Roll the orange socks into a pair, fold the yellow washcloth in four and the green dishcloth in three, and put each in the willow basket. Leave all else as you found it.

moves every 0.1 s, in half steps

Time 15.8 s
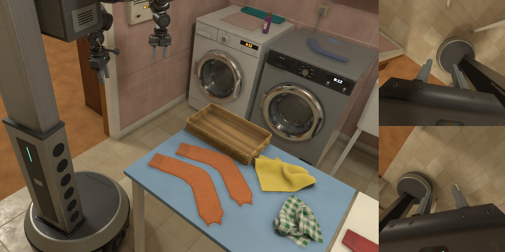C538 R475697637497600499593504536046e482592587 L417697569514599501480504402046e386610623

hold
hold
hold
hold
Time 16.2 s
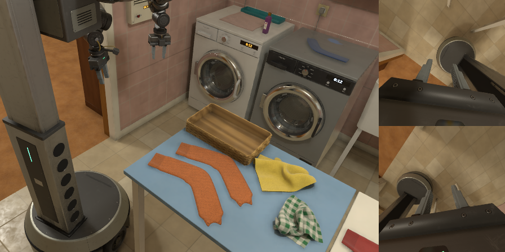C538 R474697637497600499593503536046e482592587 L416697569514599501480504402046e386610623

hold
hold
hold
B500500500
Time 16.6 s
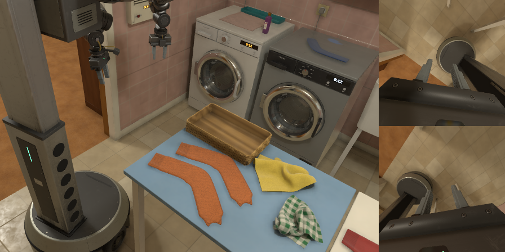C538 R475697637497600499593503536046e482592587 L416697569514599501480504402046e386610623

B501500498
B503500493
B506500487
B509500481
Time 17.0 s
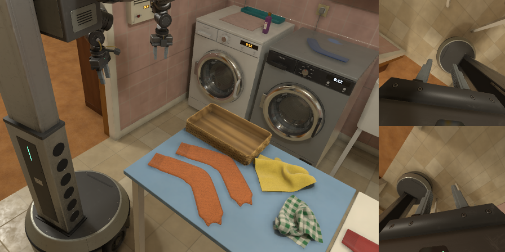C538 R478697636497600499594503534046e484592585 L418697569514599501478504403046e389610624

B511500475
R503500499 B514500469
B517500463
B520499457
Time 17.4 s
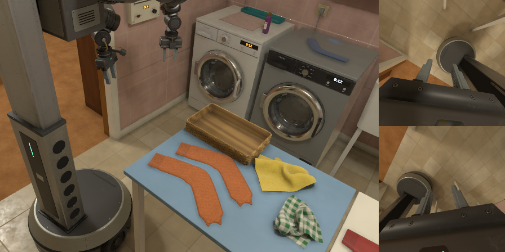C538 R492697630497600499597503525046e493592579 L425697570514599499469504405046e402610627

R503502499 B521499451
L503500499 B524499445
B526499442
B528499437
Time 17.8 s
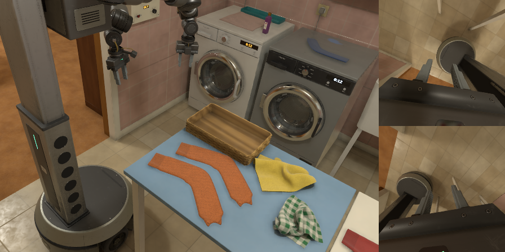C538 R514697618497600500600503509046e507592568 L438697569514599497454504411046e425610629

B529498433
B531498428
B532498424
R501500498 B533498422
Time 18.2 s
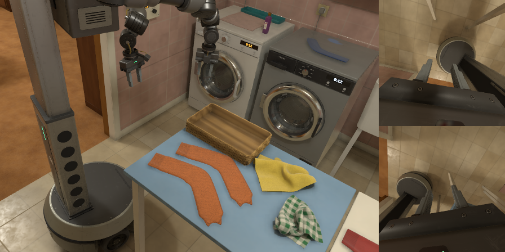C538 R538697597497600500599503488046e521592549 L455697566513599494436504423046e454610627

B535498418
B536497415
R501500498 B536497413
B537497413
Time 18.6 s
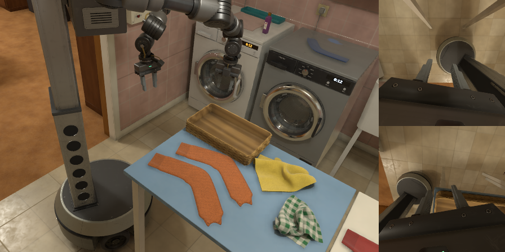C538 R561697567497600501593503464046e533592525 L472697557511599491419504441046e487610617

B538497413
B538497410
B536497411
B536497413
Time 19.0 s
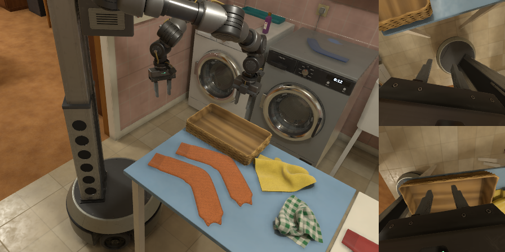C538 R577697531497600502581503441046e538592497 L488697544508599488407504464046e517610598

B535497415
B535497417
B534497419
B533497424
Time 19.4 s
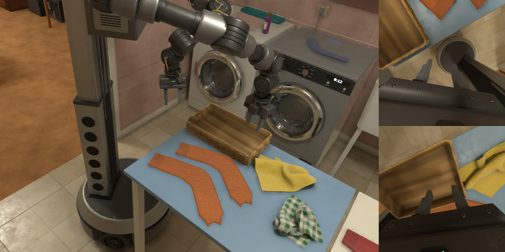C538 R581697494498600503564503423046e536592470 L499697528505599487401504487046e540610573

B531497425
B529497430
B528498436
B526498442
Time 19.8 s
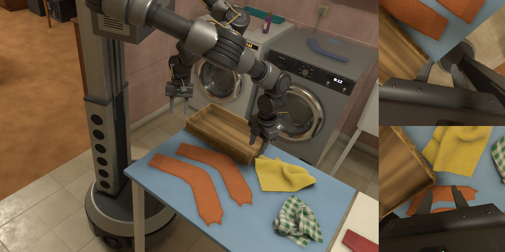C538 R578697461498600503546504412046e529592448 L505697512502599486400504509046e555610548

R501498503 B523498447
B521498451
B519498458
B516499463
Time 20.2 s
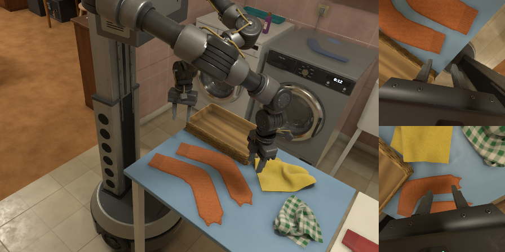C538 R573697439499600503533503406046e522592433 L507697500500599486403504523046e562610528

R499500502 B513499470
B511499474
R500498504 B508499480
R501498503 L501500503 B505499486
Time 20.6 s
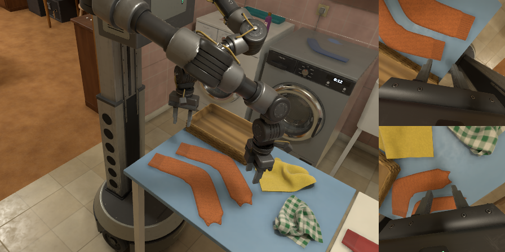C538 R569697428499600503525504403046e518592427 L508697494499599486405504531046e565610518

R503498504 B503499492
hold
hold
R499500502
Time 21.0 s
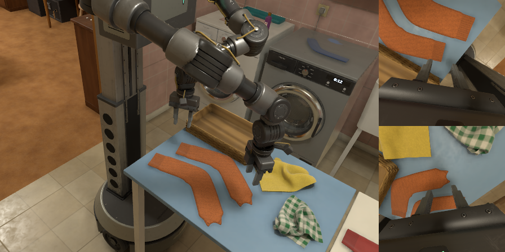C538 R569697427499600503524503403046e518593426 L508697494499599486405504532046e565610517

hold
hold
hold
hold
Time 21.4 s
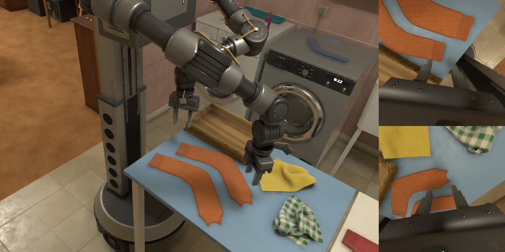C538 R568697427499600503524503403046e517593426 L508697493499599486405504532046e565610516

hold
B500500500
R500506500 L500506500
R500518500e500520500 L500520500e500518500
R500538500e500538500 L500538500e500538500
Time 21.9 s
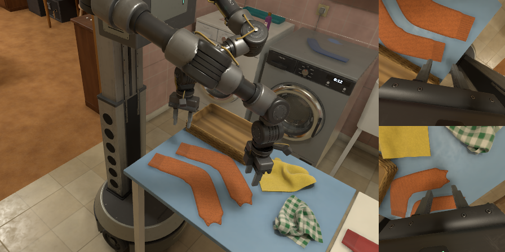C538 R568698427499600503524503403046e517594426 L508698493499599486405504532046e565611517

R500554500e500552500 L499552502e500554500
R501562498e500560504 L500560500e498560504
R500556500e501554503 L500556500e499554502
R499552502e499552502 L500552500e499552502
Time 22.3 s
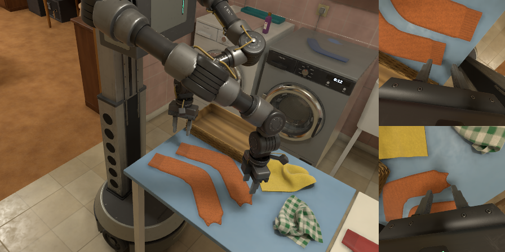C538 R568709427499600503524503403046e517604427 L508709494499599486405504532046e565621517

R499546502e500548500 L500546500e500548500
R500544500e500546500 L500546500e500546500
R500536500e500538496 L500538500e502540496
R500522500e499524493 L500522500e501526494
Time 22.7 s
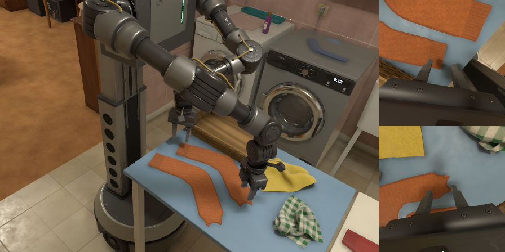C538 R568718427499600503524503403046e517613427 L508718494499599486405504532046e565630517

hold
hold
hold
L499502502
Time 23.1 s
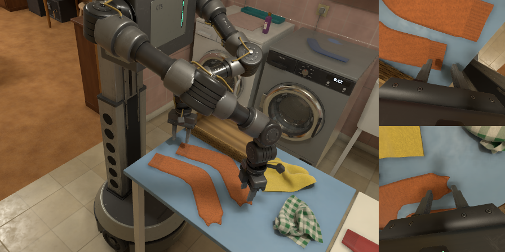C538 R568718427499600503524503403046e517614426 L508718493499599486405504532046e565631516

hold
R501508498 L501508498
R499526493500498500500 L500524491
R498542490 L499540488
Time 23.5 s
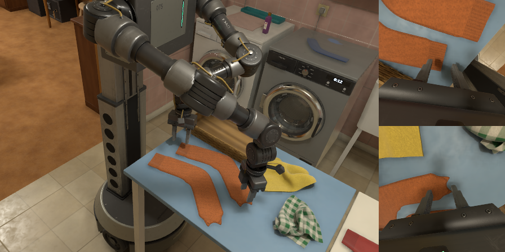C538 R568720426499600503524503403046e517615427 L508720493499599486405504532046e565632517

R500548491 L498546490
R500540496 L501538494
R499522502 L504522495
R497508505500500500488 L506508496499500502488
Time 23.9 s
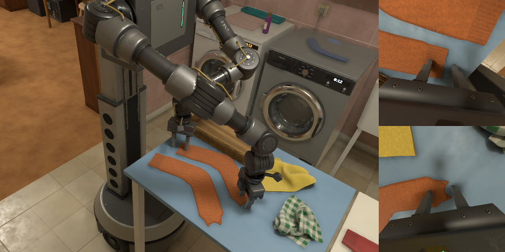C538 R568727425499600503525504403046e518622431 L508727491499599486405504532046e564637519

R496502509 L511504496
R497504512500500500475 L512502497500498500474
R497502512 L515502496
R497502512500500500490 L513504495500500500478
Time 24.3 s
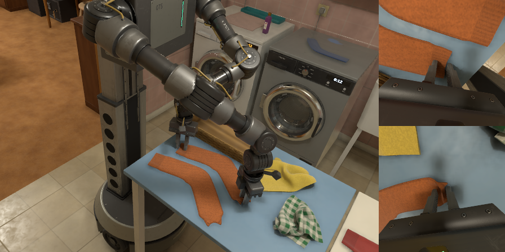C538 R567727427499600504525504403021e518621430 L510727491499599486405504531020e565636519

R496502513500500500490 L514504494
R496502513500500500492 L511504496499500502497
R497504510 L510504498
L504504500500500500505
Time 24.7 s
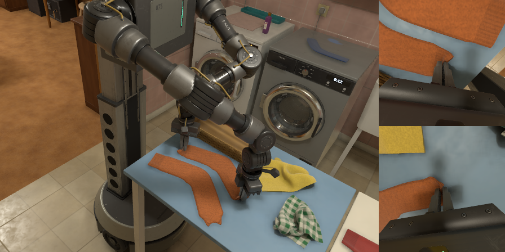C538 R567727430499600504525504403007e517621429 L512727490499599485405504532003e567636520

hold
R500504500500500500495 L503504499502500501495
hold
R500504500
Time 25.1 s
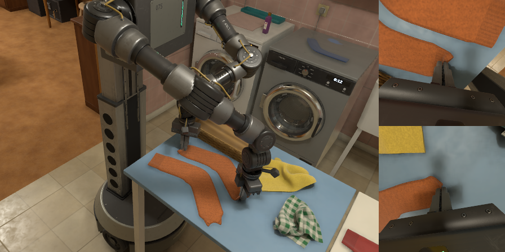C538 R567727430500600504525504403002e517621429 L512727490499599486405503532003e567636520

hold
R496496498 L496496498
R487474489 L486476491
R477454480 L476456481e481470466
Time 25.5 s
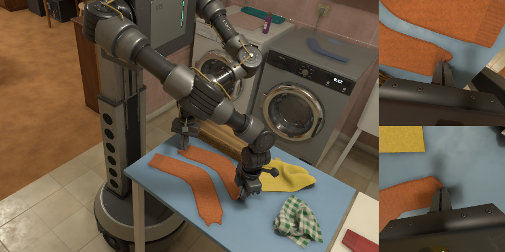C538 R566726429499600503525503403002e516619427 L512726490498599486405503531003e566635520

R470438474 L468442478
R470446479 L471448482
R484466488 L481468489
hold
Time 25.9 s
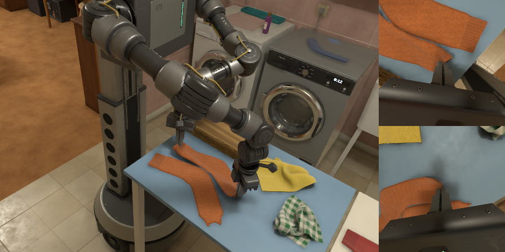C538 R561716425500600504525503403002e511611417 L506716486499599486405503532003e563629513

hold
L502500501
hold
hold
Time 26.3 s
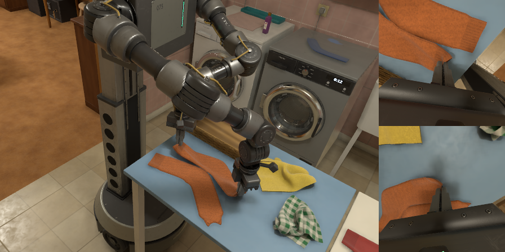C538 R561716425499600504525504403002e511611417 L507716486498599486405503532003e563629513

hold
L497500501
hold
hold
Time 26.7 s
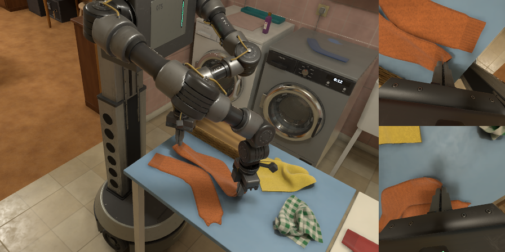C538 R561716425499600504525504403002e511611417 L506716486498599486405503532003e562629513

hold
hold
R476478481500502500500e481472471 L482478487488502503500
R452462461500506500500e461460443 L464462474476504508500
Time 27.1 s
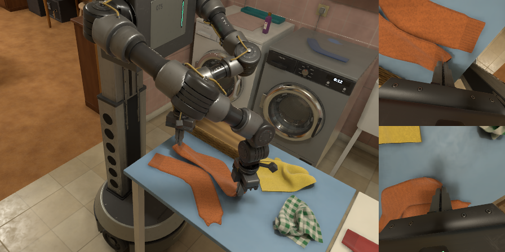C538 R560715425499600504525504403002e511610416 L506715485498599484405503532003e562629513

R434472444500508500500 L449472464470508512500
R430502444500508500500 L447502463470508512500
R435528446500506500500 L450528465473506509500
R445542453500506500500 L456540467479504507500e487564531
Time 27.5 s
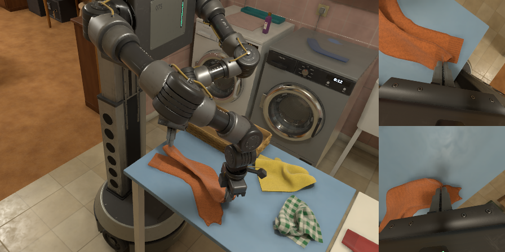C538 R548714414500600503520503402002e500607404 L496714478490594466406503535003e562633515

R453546459 L459544471487502505500e476568531
R459544465 L461544475e468568529
R467540473 L465542476e464560523
R475538479500500500528 L470540479498500499528e466544515
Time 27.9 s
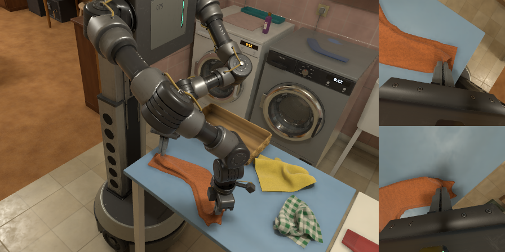C538 R540722408500600503519503402002e494612401 L488722473488591461407503536003e557646520

R484524488 L482526487
hold
R500500500
L499500502
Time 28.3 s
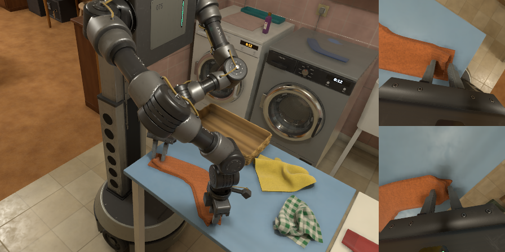C538 R538725406500600504519504402030e493614401 L486725471488591461407504536031e554648521

hold
R500498500500500500532 L499496502
R500480496502500501500 L506478505
R502464492 L517458511502500501500
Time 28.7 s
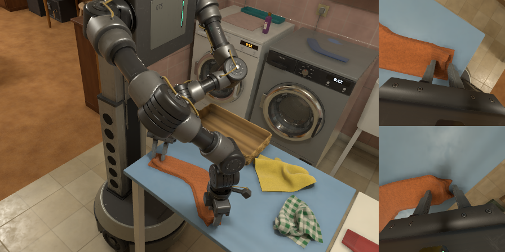C538 R538724406499600504519504402059e492613401 L486724472488591461407504536031e554648521

R503464490502500501500 L527446518504502500500
R501480494502500501500 L537444525508502497500
L554446535512502497500e538454490
L568446542517502497500e552430485
